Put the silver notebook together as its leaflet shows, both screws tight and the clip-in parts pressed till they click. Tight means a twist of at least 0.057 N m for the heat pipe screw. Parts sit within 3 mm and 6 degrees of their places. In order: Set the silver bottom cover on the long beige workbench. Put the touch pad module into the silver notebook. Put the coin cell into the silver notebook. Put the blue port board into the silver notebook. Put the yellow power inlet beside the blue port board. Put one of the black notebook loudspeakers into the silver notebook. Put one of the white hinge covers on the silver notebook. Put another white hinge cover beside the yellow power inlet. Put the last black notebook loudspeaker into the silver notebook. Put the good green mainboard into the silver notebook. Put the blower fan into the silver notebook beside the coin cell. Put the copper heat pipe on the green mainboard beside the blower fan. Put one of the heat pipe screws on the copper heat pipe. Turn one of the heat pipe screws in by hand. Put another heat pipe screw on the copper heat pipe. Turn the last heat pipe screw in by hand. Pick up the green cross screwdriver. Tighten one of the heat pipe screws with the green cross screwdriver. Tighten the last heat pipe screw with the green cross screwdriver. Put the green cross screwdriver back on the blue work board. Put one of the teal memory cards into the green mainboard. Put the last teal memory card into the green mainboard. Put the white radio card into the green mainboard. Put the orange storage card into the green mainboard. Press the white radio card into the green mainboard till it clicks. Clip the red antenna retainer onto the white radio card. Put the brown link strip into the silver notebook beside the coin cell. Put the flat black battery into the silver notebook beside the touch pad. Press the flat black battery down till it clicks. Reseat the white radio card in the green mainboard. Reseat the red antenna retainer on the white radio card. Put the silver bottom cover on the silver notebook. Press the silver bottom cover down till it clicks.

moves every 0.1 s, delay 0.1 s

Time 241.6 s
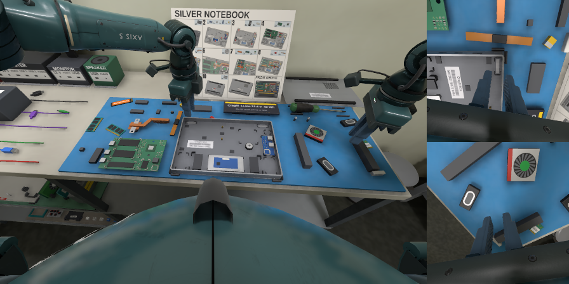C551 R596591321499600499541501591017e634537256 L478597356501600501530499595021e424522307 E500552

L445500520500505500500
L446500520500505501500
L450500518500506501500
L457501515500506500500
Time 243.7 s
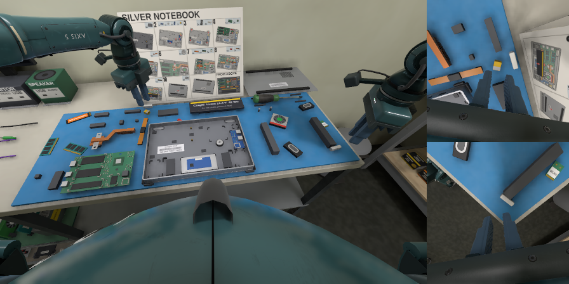C551 R596591321499600499541501591017e634537256 L443598369501600500541499591021e410528303 E500552

hold
hold
L499512500
L499524500
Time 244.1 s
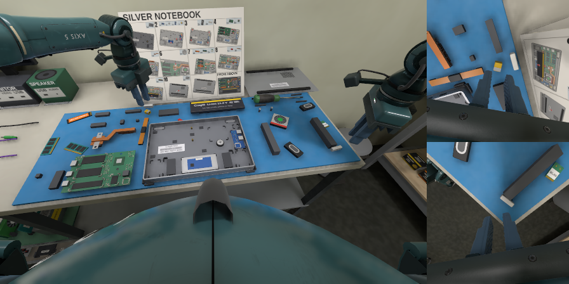C551 R596591321499600499541501591017e634537256 L443600369501600501541499591021e410529303 E500552

L499526500
L500519500
L500511499
L500505500
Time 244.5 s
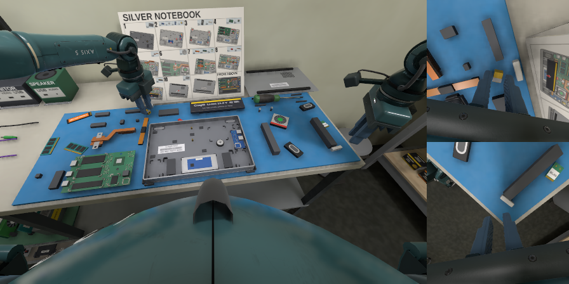C551 R596591321499600499541501591017e634537256 L443608369501600501541499591021e411533304 E500552

L500502500
L500501500500501500479
hold
hold
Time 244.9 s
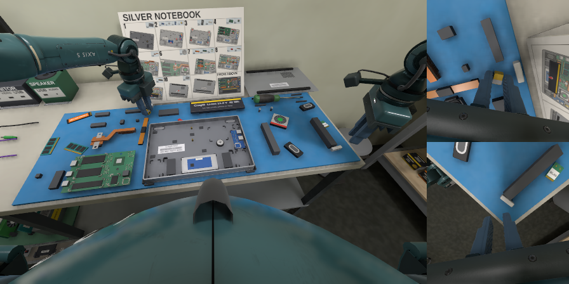C551 R596591321499600499541501591017e634537256 L443609369501600501542499591014e411533304 E500552

hold
L500498500
L500492500
L501485500
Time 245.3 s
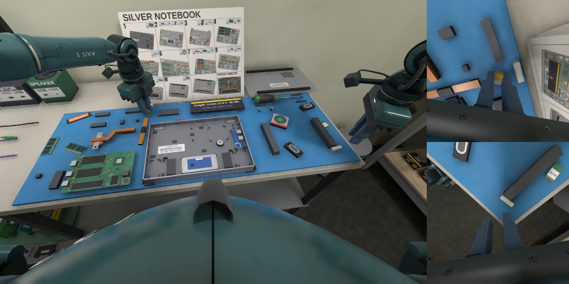C551 R596591321499600499541501591017e634537256 L443608369501600501542499591013e411533304 E500552

L505477499
L512473497500499500500
L529479493500494500500
L546489489500489500500
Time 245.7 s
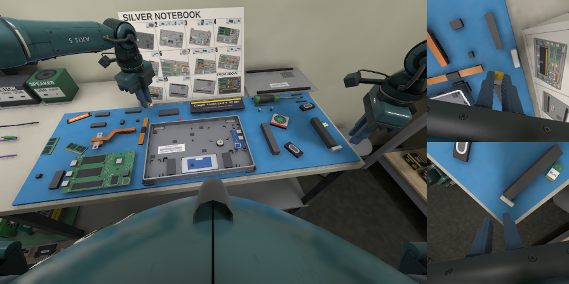C551 R596591321499600499541501591017e634537256 L450598368501600501538499592013e412527304 E500552

L555497487500488501500
L558499486500488500500
L558500485500488500500e532492509
L557500485500488500500
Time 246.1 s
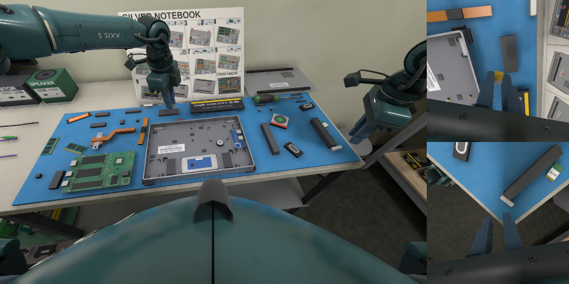C551 R596591321499600499541501591017e634537256 L471597362501600501523499597013e420525307 E500552

L558500486500488500500
L558500486500488499500
L558500486500488499500
L557500486500488500500
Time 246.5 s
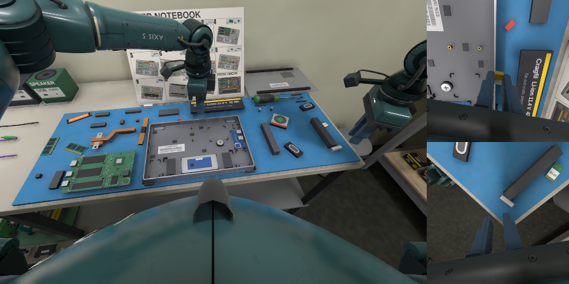C551 R596591321499600499541501591017e634537256 L497597355501600501504499600013e437523310 E500552

L552501487500487500500
L546502489500488500500
L534504492500493500500
L522507494
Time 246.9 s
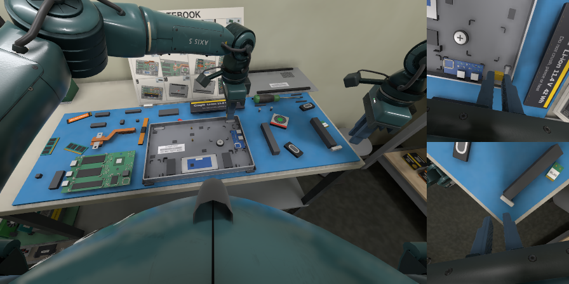C551 R596591321499600499541501591017e634537256 L518598350500600500487500599013e455525310 E500552

L511505497
L503502500
hold
hold
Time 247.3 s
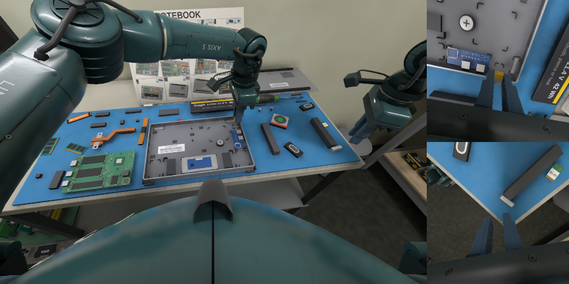C551 R596591321499600499541501591017e634537256 L523599349500600500486500599013e461527309 E500552

L500508500500500499500
L500515500
L500516500
L500512500
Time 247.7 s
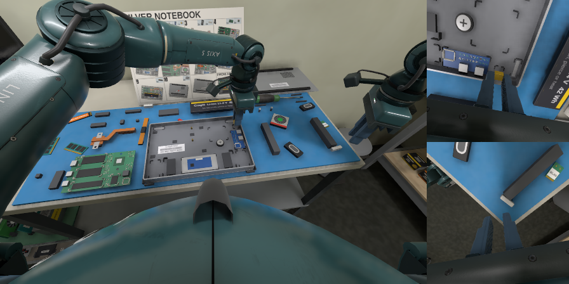C551 R596591321499600499541501591017e634537256 L523604349501600500486500599013e461530310 E500552

L500508500
L500505500
L500504500
L500504500
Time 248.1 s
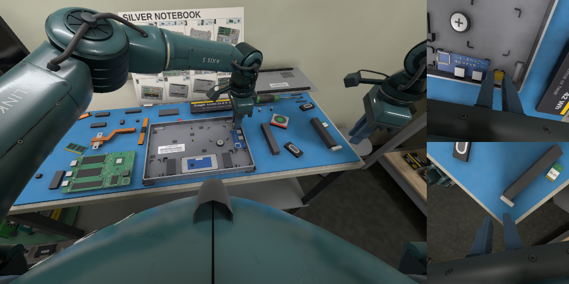C551 R596591321499600499541501591017e634537256 L523607349501600500486500599013e461531310 E500552

L500506500
L499508499
L499510499500500500500
L499511499
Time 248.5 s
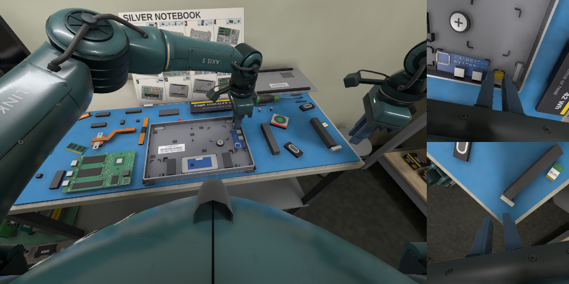C551 R596591321499600499541501591017e634537256 L523607349501600501486499599013e461531310 E500552

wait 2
L500508499
L500506499
L500504499
L500502500500500500510
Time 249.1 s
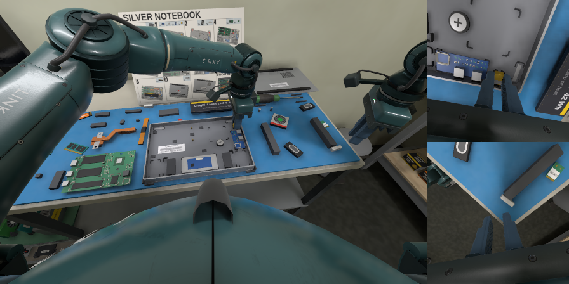C551 R596591321499600499541501591017e634537256 L523607349501600501486499599013e461531310 E500552

L500501500500500500505
hold
hold
R498500500500501500515 L500499500
R486503502500507500500 L500492500
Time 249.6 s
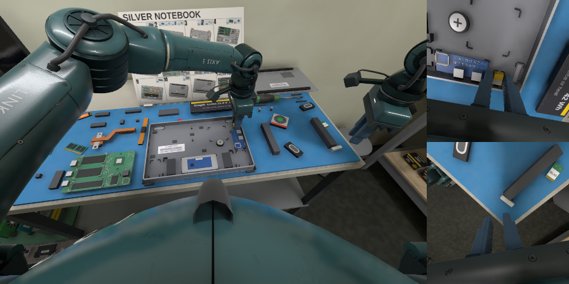C551 R596591321499600499541501591017e634537256 L522607349501600501486499599018e461531310 E500552

R472506504500514500500 L499484499
R459509505500521500500 L491478498
R452510507500526500500 L480476496
R450511507500529500500 L464482492500502500500
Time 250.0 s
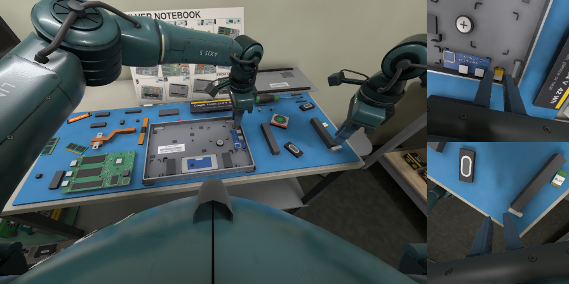C551 R585593322500600499558501582018e631537264 L521601348501600501486499599018e458527310 E500552

R454511506500528500500e481499534 L450491488499504500500
R468515504500518500500e486500523 L443495486499504500500
R482517502 L441497485499504500500
R493512500 L441498484499504500500
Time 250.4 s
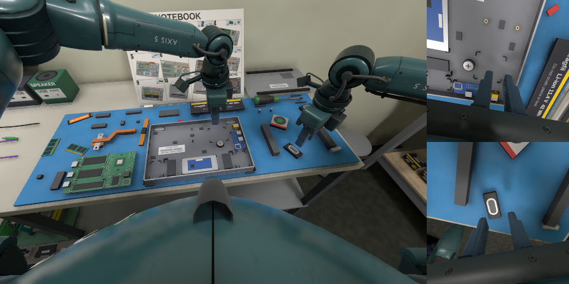C551 R565600325500600499584500555032e623537279 L498596343502600501491499600018e431518308 E500551

L441496485500504500500
R500500500 L441497485500504501500e449492477
R500500500 L441497485499504501500e451494473
L440497485499504501500
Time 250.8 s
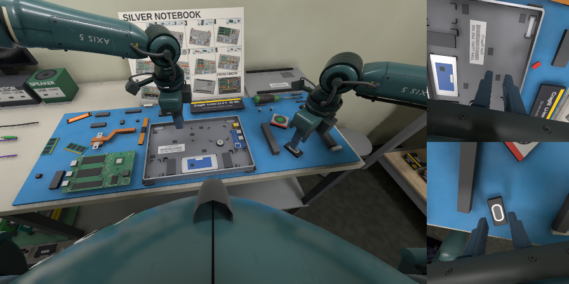C551 R564602325500600499584501555032e622538279 L476594338502600502496498600018e413515301 E500552

L440497485499504500500
L441497485499504500500
L441497485499504501500
L442497486500504501500e461518459
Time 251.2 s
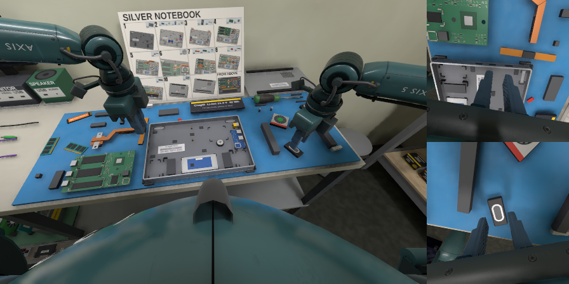C551 R564602325500600499584501555032e622538279 L446592331502600501503499600018e387517282 E500552

L441497486500503501500
L446498487500503500500
L453498488500503500500
L461498490499503501500e485518472
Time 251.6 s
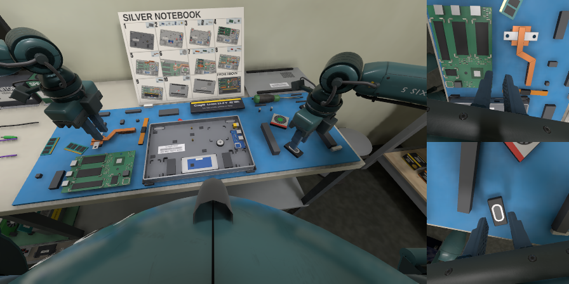C551 R564602325500600499584501555032e622538279 L422591325502600501508498600018e374526263 E500552

L469498493
L482500497
hold
L500499500
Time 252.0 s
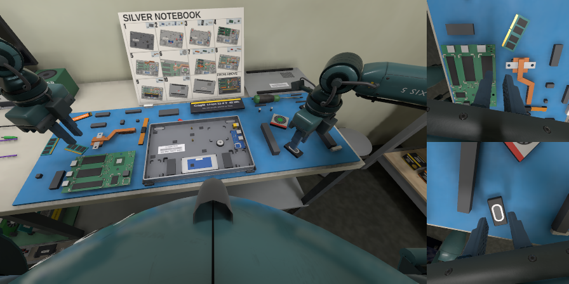C551 R564602325500600499584501555032e622538279 L411591322501600501510499599018e371530258 E500552

hold
R500501500 L500500500
R500508501
R500515501501499500500
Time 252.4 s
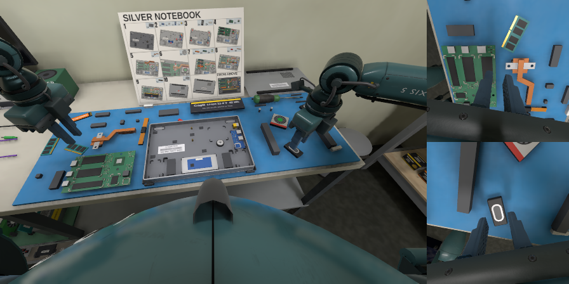C551 R564603325500600499584501555032e622538280 L411591322501600501510499600018e371530258 E500552

R500515500
R500512500
R500508500
R500504500
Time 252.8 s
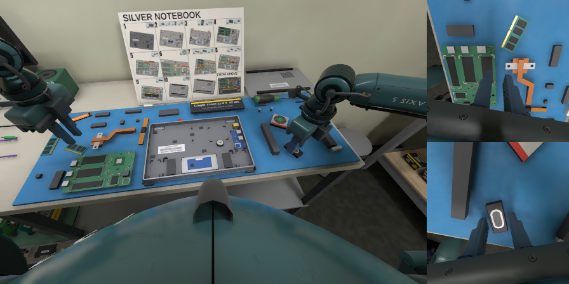C551 R564609326500600500583500555032e622540280 L411591322501600501510499600018e371530258 E500552

R500502500
R500501500500500500480
hold
hold
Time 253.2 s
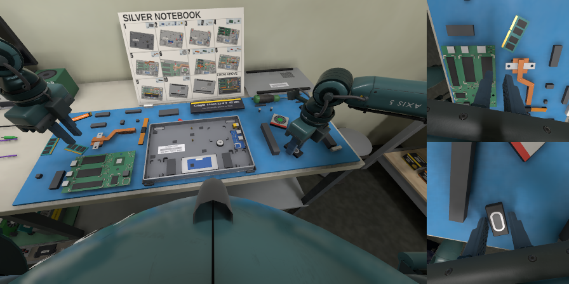C551 R564609326500600500583500555026e622541280 L411591322501600501510499600018e371530258 E500552

hold
R500498500
R500492500
R499485500
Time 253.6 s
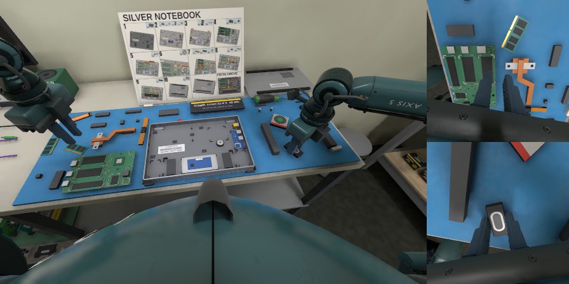C551 R564609326500600500583500555025e622540280 L411591322501600501510499600018e371530258 E500552

R495477499
R487473498500502499500
R471481495501509496500
R456491491503517493500e469490534
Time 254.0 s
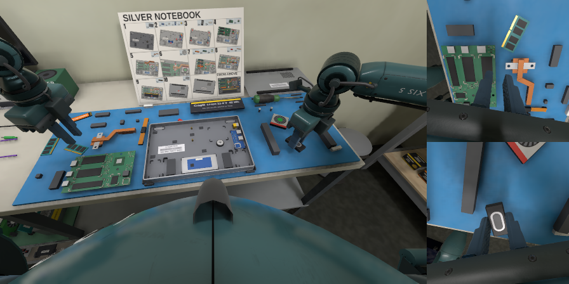C551 R561600325500600500584500554025e621537281 L411591322501600501510499600018e371530258 E500552

R448496489503519491500e458490541
R446498488503519491500e448492542
R449500489503518492500e447494536
R455501490503516493500e450495528
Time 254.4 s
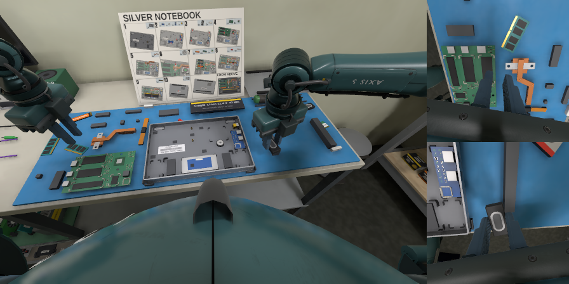C551 R537597320515599503595484527025e598533301 L411591322501600501510499600018e371530258 E500551

R467503492502512496500
R477505495501507498500
R488504497
hold
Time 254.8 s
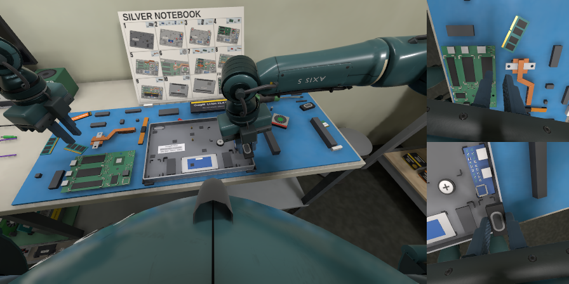C551 R524598317522598502597478512025e585533307 L411590322501600500510499600018e371530258 E500552

R500500500500500500500
hold
R500501500
R500508500
R500515500501500500500
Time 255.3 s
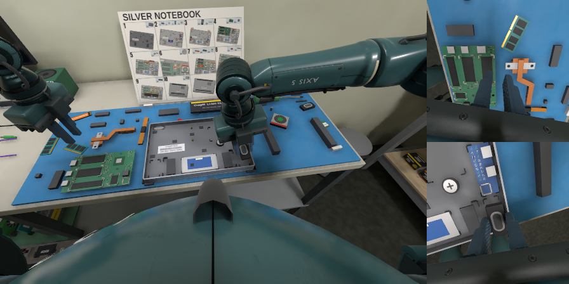C551 R524599317522598502597478512025e585533307 L411590322501600501510499600018e371530258 E500552

R500515500
R500512500
R500507500
R500504500
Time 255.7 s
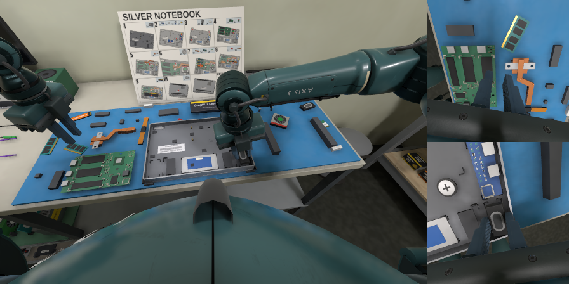C551 R524604317522597503597478512025e584536307 L411590322501600501510499600018e371530258 E500552

R500503500
R500502500500500500510
R500501500500500500506
R500501500
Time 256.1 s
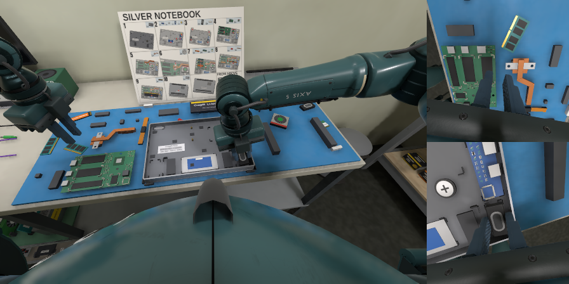C551 R524606317522597503597478512025e584537307 L411590322501600501510499600018e371530258 E500552

hold
R501500500
R500495500
R499490500500500501500
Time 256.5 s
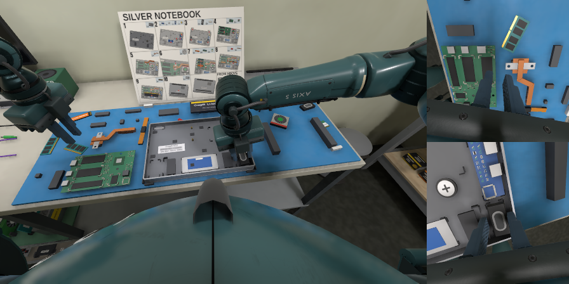C551 R523606317522598503597478512030e584537307 L411590322501600501510499600018e371530258 E500552

R500491500499500506500
R501498500498500512500
R502501500498500514500
R502501500498500514500
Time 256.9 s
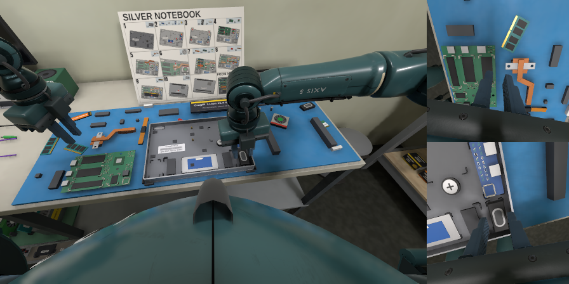C551 R524603317508600501599492512031e593537304 L411590322501600501510499600018e371530258 E500552

R501500500499500509500
hold
hold
R499500500500500500476
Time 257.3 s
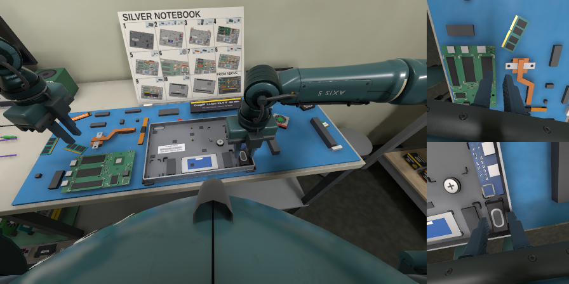C551 R524603317500600501599500512031e597539302 L411590322501600501510499600018e371530258 E500552

hold
hold
hold
hold
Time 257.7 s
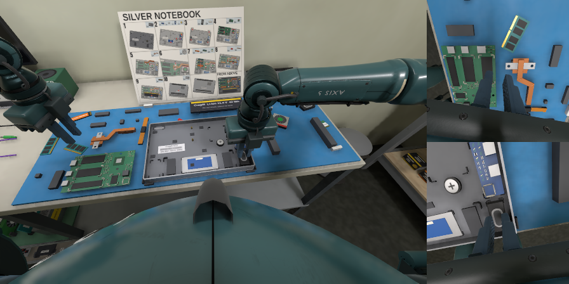C551 R524603317499600500599500512008e597539302 L411590322501600501510499600018e371530258 E500552

hold
hold
R500503500
R500506500
R500507500
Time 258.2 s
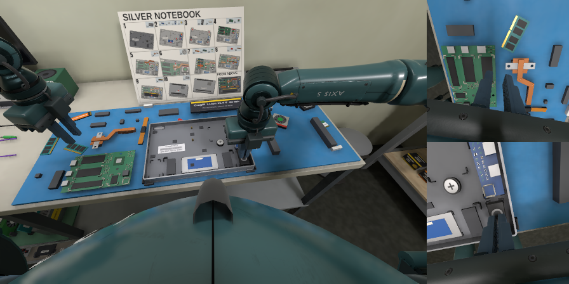C551 R524604317500600501599500512003e597539302 L411590322501600501510499600018e371530258 E500552

R500506500
R500506500
R501508499
R501509499
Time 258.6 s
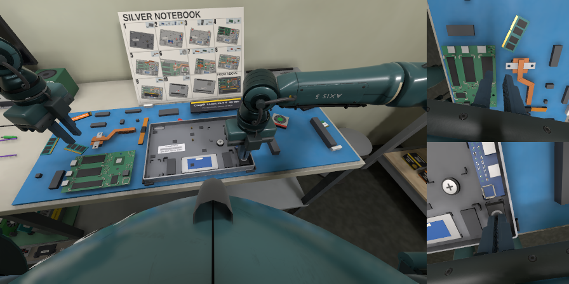C551 R524605318499600501599500512004e597540302 L411590322501600501510499600018e371530258 E500552

R501510499
R501510499
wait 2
R501503499 L504501507500515500523
R502494499 L507501513500530500500
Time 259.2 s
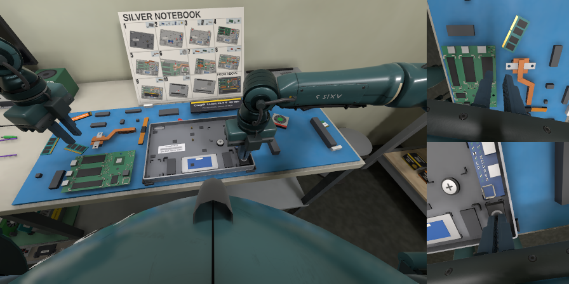C551 R524605318499600501599500512003e597540302 L411590323501600501513499599019e371530258 E500552

R508482500 L508501516500535500500e506492515
R516473501500500500500 L508501514501535500500e508492517
R533478503 L509501514501535500500e507494515
R549487504 L508502515500535500500e508496516
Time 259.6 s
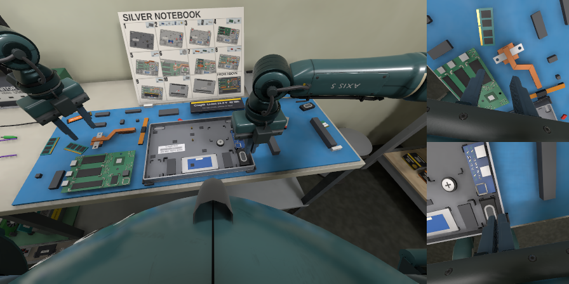C551 R529598317500600501599500512003e600537300 L415591329501600501561499579041e374528264 E500551

R557493504 L509502515500534500500
R559494504 L508502514501534500500
R559494505 L508502514501535500500
R559495505e531499458 L508502514500535500500
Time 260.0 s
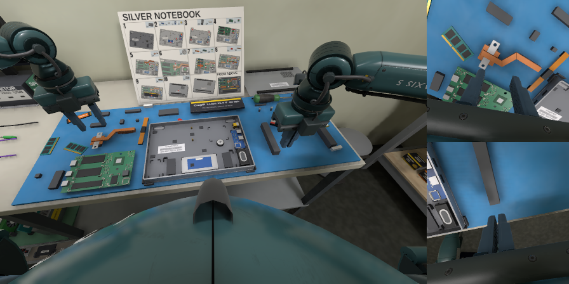C551 R558594319499600500599501512003e622536280 L419592336501600501595499532041e379526273 E500552

R560496504e525498459 L508502515500535500500
R559495504500500499500 L508502515501534500500e509497513
R554495504 L508502515501535500500
R548496504 L508501515501535500500
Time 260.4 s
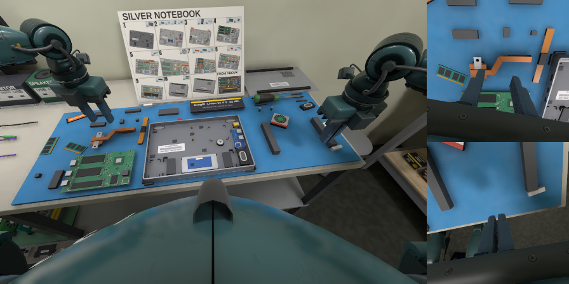C551 R580592321499600500599501512003e630536266 L422592342501600501599500486041e382526278 E500552

R539498503 L508503514500535500500
R528498502 L508501514500534500500
R516499501500500499500 L508502514500535500500
L508502515500535500500
